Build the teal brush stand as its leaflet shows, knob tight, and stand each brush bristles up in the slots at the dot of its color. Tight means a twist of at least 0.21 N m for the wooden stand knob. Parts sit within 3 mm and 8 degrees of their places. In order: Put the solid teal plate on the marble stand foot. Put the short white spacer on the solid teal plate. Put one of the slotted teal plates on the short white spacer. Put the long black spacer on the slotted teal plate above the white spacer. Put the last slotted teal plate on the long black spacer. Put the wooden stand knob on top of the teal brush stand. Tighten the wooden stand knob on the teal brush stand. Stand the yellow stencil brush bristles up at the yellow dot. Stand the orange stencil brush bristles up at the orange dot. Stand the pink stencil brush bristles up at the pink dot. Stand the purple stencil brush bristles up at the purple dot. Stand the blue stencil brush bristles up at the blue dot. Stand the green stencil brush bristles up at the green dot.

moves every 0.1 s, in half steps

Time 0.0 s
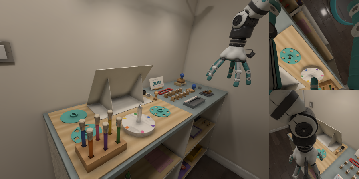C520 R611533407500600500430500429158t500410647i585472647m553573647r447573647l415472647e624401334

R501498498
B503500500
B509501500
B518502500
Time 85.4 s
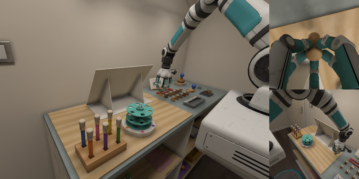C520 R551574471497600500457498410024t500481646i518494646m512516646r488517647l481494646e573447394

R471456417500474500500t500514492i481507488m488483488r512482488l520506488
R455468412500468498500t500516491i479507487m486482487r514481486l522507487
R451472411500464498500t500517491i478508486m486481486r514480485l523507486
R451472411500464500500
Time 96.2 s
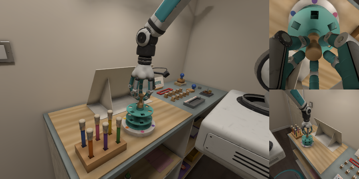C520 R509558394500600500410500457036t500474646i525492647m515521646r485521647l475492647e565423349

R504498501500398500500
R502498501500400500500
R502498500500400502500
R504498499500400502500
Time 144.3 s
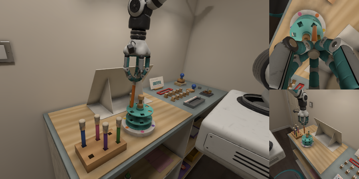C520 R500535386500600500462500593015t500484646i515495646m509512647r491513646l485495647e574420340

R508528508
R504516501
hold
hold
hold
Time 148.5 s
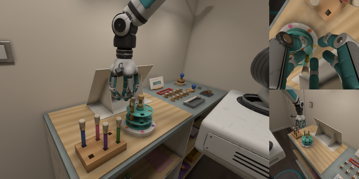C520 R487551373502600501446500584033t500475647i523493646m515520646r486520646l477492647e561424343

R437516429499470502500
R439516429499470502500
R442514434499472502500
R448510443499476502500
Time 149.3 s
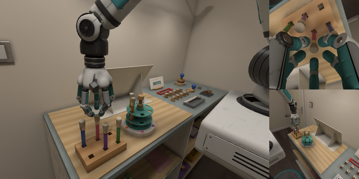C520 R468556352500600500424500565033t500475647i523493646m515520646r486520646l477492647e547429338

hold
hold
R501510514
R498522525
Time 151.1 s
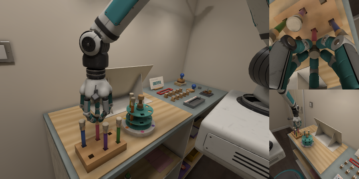C520 R467565357500600500424500565021t500482647i518494647m511515647r489515647l483495647e540433341

Rt500505500i495502500m497496500r503496500l506502500
Rt500500499i497501500m499500500r500499500l501500500
Rt500503498i495502497m496495497r503495497l506502497
Rt500507496i491503494m494491494r506491494l510503493
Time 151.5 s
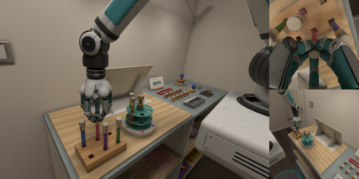C520 R467565357500600500424500565018t500484647i516495647m510514647r490514647l485495648e540433341

Rt500509495i488504492m492489492r508489492l514504491
Rl513504492
Rt500508496
Rr507491494
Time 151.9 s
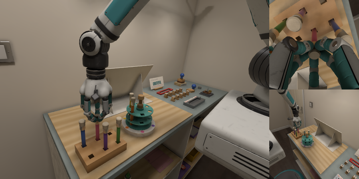C520 R467566357500600500424500565015t500485646i515495646m509513646r491512646l486495647e540433341

hold
R504494499
R504480499
R502464501
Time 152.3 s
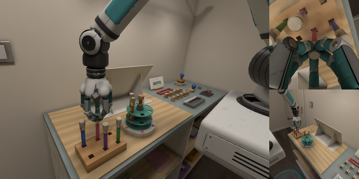C520 R467564357500600500424500565015t500485646i515495646m509513646r491512646l486495647e541433341

R502444501
R506428500500498500500
R517424508500492500500
R531430517500486500500
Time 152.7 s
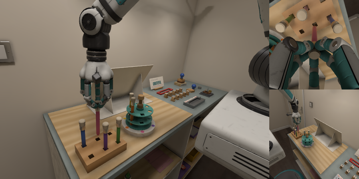C520 R468550358499600500422500563015t500485646i515495646m509513646r491512646l486495647e550428339

R555446530500480498500
R574462541500474498500
R586470546500472500500
R588472548500470500500
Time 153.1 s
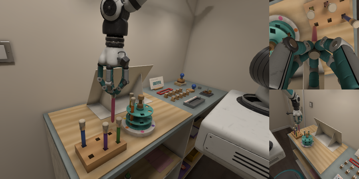C520 R483540366500600500412500547015t500485646i515495646m509513646r491512646l486495647e564422339

R588472548502470500500
R586472546502470500500i489503494m494490494r508491494l512505493
R583474545500472498500
R579478542500474498500
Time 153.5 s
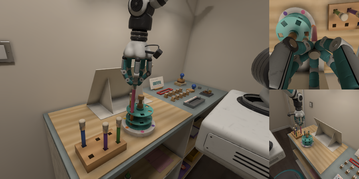C520 R502535376499600499403499526015t500485646i515495646m510513646r491513646l486496647e579419336

R562494534501480498500
R543510524501486498500
R522522513502492500500
R508524506
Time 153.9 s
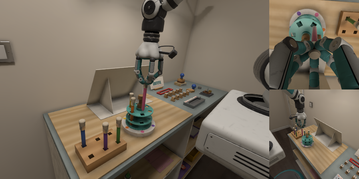C520 R511536382500600500401500515015t500485646i515495646m510513646r491513646l486496647e583418335

R502516501
hold
hold
hold
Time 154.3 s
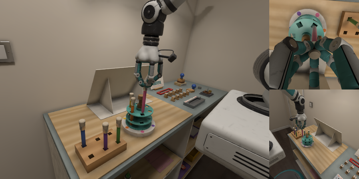C520 R511538382500600500401500515015t500485646i515495646m510513646r491513646l486496647e582418335

R504506501
R503514503
R503518503
R502520501
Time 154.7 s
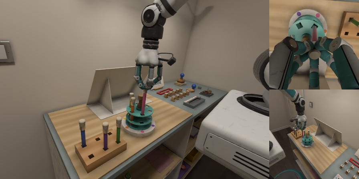C520 R512542382500600500401500515015t500485646i515495646m510513646r491513646l486496647e580418336

R502530501
R502538501m492491494r507490494l512504493
R504542499
R504542499
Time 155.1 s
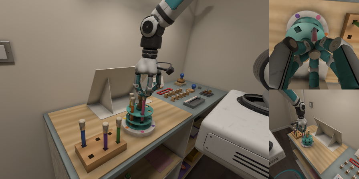C520 R512551382500600500401500515015t500485646i515495646m510513646r491513646l486496647e575419340

R504542499
R502538501
R502528501
R504518499
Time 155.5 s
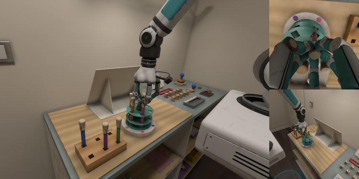C520 R512558382500600500401500515015t500485646i515495646m510513646r491513646l486496647e570421343

R504508499
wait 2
Rt500504498i494502497m496495497r504495497l506502497
Rt500499500i499500500m500499500r500499500l501500500
Ri501500500m500501500r500501500l499500500
Rm500501500r500501500
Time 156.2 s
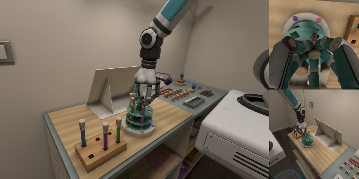C520 R512559382500600500401500515018t500483646i516494647m510514647r490514647l484495647e569421344

Rt500500499i501500499m500501499r500501499l499500499
Rt500499500m501501500r499501500
Rt500495500i505498500m503504500r497504500l495498500
Rt500494500l495498500
Rt500496500
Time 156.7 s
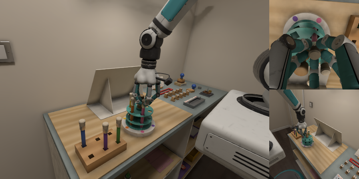C520 R512559382500600500401500515026t500479646i520493646m512517647r488517647l481494646e569421344

Rm501501500
hold
hold
hold
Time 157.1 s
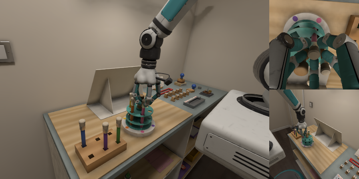C520 R512559382500600500401500515029t500478646i521493646m513518647r487518647l479493646e569421344

hold
hold
hold
hold
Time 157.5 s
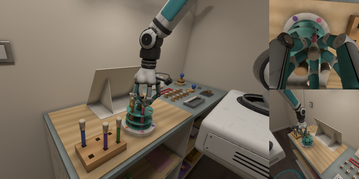C520 R512559382500600500401500515029t500478646i521493646m513518647r487518647l479493647e569421344

R502480501t500498500i502500500m501502500r499502500l498499500
R502460500
R495452489498498500500r499501500
R486454477
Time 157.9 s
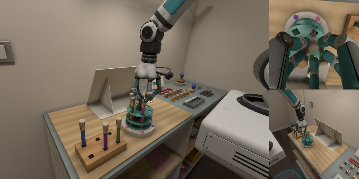C520 R511552381500600500401500514032t500476646i523493646m514520647r486520647l477493646e573420341

R469474458500498500500
R453498437500496500500
R444512425500496498500
R439514422500496500500
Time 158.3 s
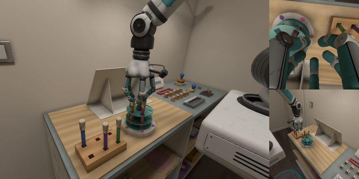C520 R501550368501600500401501512033t500476646i523493646m514520647r486520647l477492647e571420338

R439516421498496500500
R441516420498496500500
R444514423499496502500
R448512431499496502500
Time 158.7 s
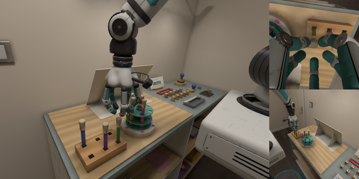C520 R487554351501600501400501509033t500476646i523493646m514520647r486520647l477492647e561423336

R461508450
R475506467
R490502484
hold
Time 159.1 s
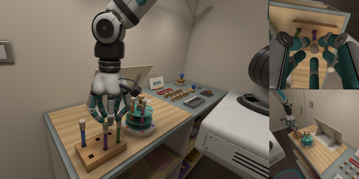C520 R481556342501600500400501508033t500476646i523493646m514520647r486520647l477492647e556424334

hold
hold
R494510510
R484522518
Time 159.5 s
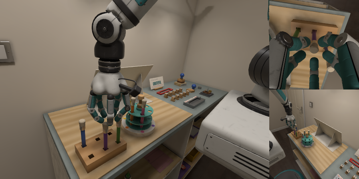C520 R480557343500600500400500508033t500476646i523493646m514520647r486520647l477492647e555425334

R484532517
R490536511
R499530504
R502520501
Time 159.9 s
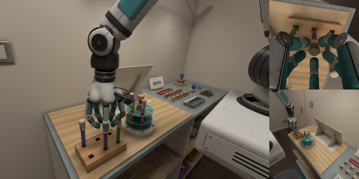C520 R477564346500600500400500508033t500476646i523493646m514520647r486520647l477492647e548428336

R504508501
hold
hold
hold
Rt500503500i497501500m498497500r502497500l503501500
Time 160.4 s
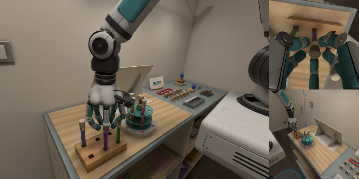C520 R477565346500600500400500508032t500476646i523493646m514520647r486520647l477492647e547429336

Rt500504500i496501500m497496500r503496500l505502500
Rt500504500i496501500m497496500r503495500
Rt500504500i495501500m497495500r503495500l505502500
Rt500504501i495501500m497495500r503495500l505501500
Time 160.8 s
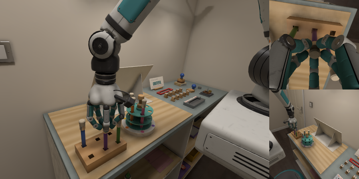C520 R477565346500600500400500508021t500481646i518494647m511515647r489514647l482494647e547429336

Rt500504501i495502500m497495500r504495500l505501500
Rt500505500i495502500m497495500r504495500l505502500
Rt500502498i498501498m498497498r502497498l503501498
Rt500505497i493502496m495494495r505493495l507502496
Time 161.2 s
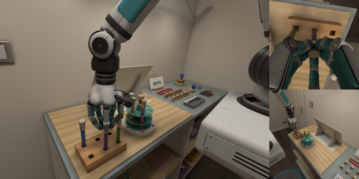C520 R477565346500600500400500508017t500483647i517494647m510513648r491512648l485495647e547429336

Rt500508495i489504493m492490492r508490492l511504493
Rt500509495i488504493m492489492r508489492l512504493
Rt500509495
hold
Rm493490494
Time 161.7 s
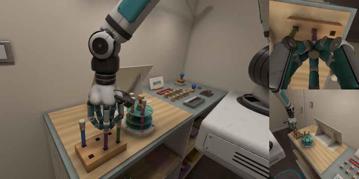C520 R477565346500600500400500508015t500484646i515495646m509512646r491511647l486495646e547429336

R502498500
R502488500
R502472500
R504452499
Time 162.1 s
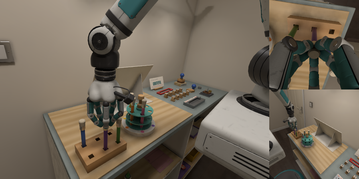C520 R477562346500600500400500508015t500484646i516495646m509512647r491511647l486495646e549428336

R504432501
R505416503
R508404506500504500500
R513400511500506500500
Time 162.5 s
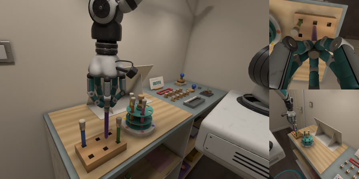C520 R478542347500600500400500510015t500484646i516495646m509512647r491511647l486495646e560423335

R521402519500508500500
R530412528500508500500
R538424536500508498500
R547436546500508498500
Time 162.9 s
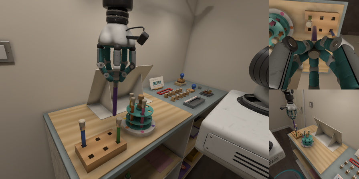C520 R485524354500600500401500516015t500484646i516495646m509512647r491511647l486495646e574419334

R555446554500508500500
R565458562500508500500
R571472569501508498500
R574484572501510498500
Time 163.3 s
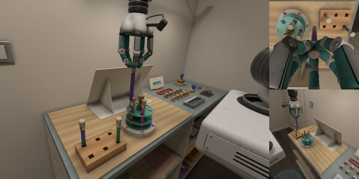C520 R499516368500600499402500522015t500484646i516495646m509512647r491511647l486495646e586418332

R572492575502510500500
R574504572502508500500
R571518569500508498500
R563536562500508498500
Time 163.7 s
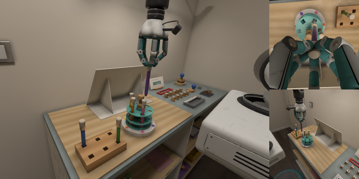C520 R514518383499600499404500529015t500484646i516495646m509512647r491511647l486495646e591418329

R550556551502508500500
R536568536502508500500
R522574521502508500500
R511566510
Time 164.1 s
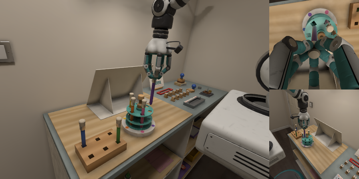C520 R521533390500600499406500534015t500484646i516495646m509512647r491511647l486495646e587418332

R505546503
R502524501
hold
R504500499
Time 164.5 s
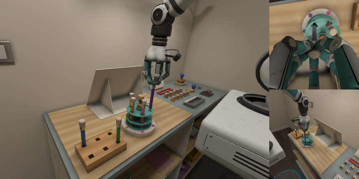C520 R521538390500600500406500534015t500484646i516495646m509512647r491511647l486495646e584418335

hold
hold
R502506501
R500516502500502500500
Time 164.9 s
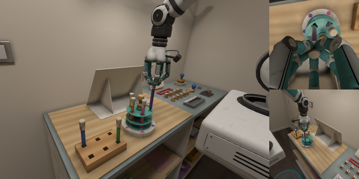C520 R521539390500600500406500534015t500484646i516495646m509512647r491511647l486495646e584418335

R500520502
R502520500
R502528500
R502536501i489503494m493490493
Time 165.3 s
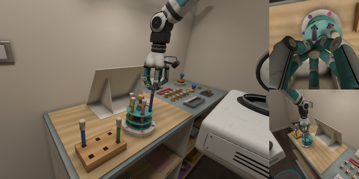C520 R521545390500600500406500535015t500484646i516495646m509512647r491511647l486495646e581418338

R502542501
R502544501
R504542499
R504538499
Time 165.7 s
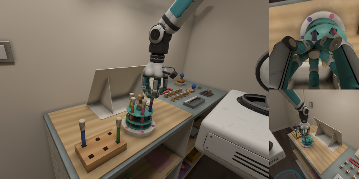C520 R521555391500600500406500535014t500484646i515494646m509512646r491511647l486495646e575420343

R502530500502500500500
R502518501
R502508500
hold
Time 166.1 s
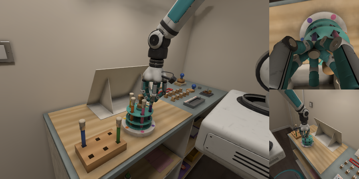C520 R521559391500600500406500535014t500484646i515494646m509512646r491511647l486495646e572421345

R504500499
hold
Rt500506497i491502496m495493495r506492494l509503495
Rt500502499i497501498m498497498r502497498l503501498
Rt500499500i501500500m500501500r500501500l499500500
hold
Rt500499500i501500500m500501500r500501500l499500500
Rm501500500r499500500
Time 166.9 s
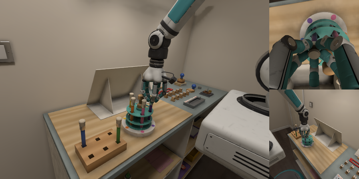C520 R521559390500600500406500535018t500482647i517494646m510514647r490513647l484495647e572421345

Rt500497500i503499500m502502500r498502500l497499500
Rt500496500i504499500m503504500r496505500l495498500
Ri504499500
Ri502500500l497499500
hold
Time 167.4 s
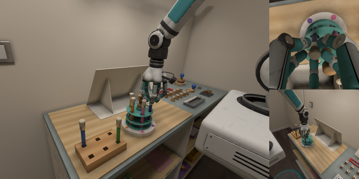C520 R521559390500600500406500535028t500478647i521493646m513517647r487517647l479493646e572421345

hold
hold
hold
hold
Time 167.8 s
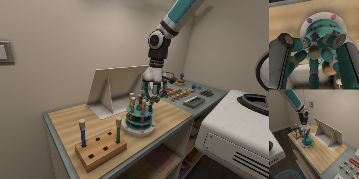C520 R521559390500600500406500535028t500478647i521493646m513518647r487518647l479493646e572421345

hold
hold
hold
hold
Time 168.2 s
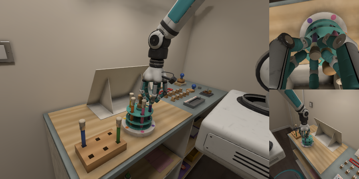C520 R521559390500600500406500535028t500478647i521493646m513518647r487518647l479493646e572421345

hold
hold
hold
R502478501t500499500i501499500m501501500r500501499l499500500
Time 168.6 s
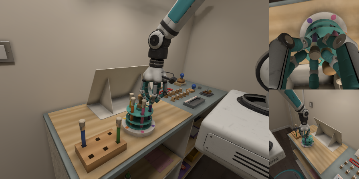C520 R521559390500600500406500535028t500478647i521493646m513518647r487518647l479493646e572421345

R500458500t500498500i502499500m501502500r499502499l498500500
R491452490r499502500
R476456479
R451476463
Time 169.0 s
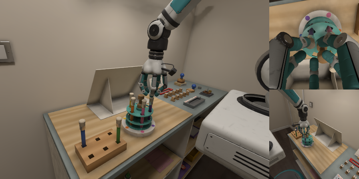C520 R518550388500600501406500535032t500476647i523492646m514519647r486520647l477493646e577419340

R432498449
R421508441
R418510436
R418510436
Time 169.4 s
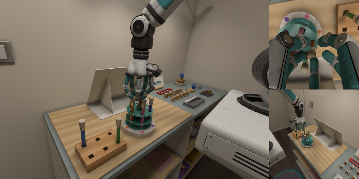C520 R501550376501600501406501535032t500476647i523492646m514520647r486520647l477493646e569421340

R418510436
R416510437
R416510437
R418512436
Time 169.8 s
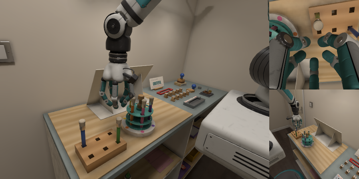C520 R482553361501600501406501535032t500476647i523492646m514520647r486520647l477493646e557425339

R418510436
R421510441
R431508447
R449506459
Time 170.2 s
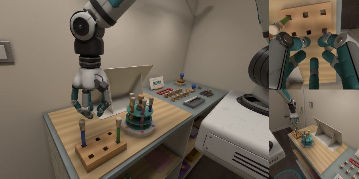C520 R464555348501600501406501535032t500476647i523492646m514520647r486520647l477493646e544431336

R466502473
R486500487
R499498496
hold
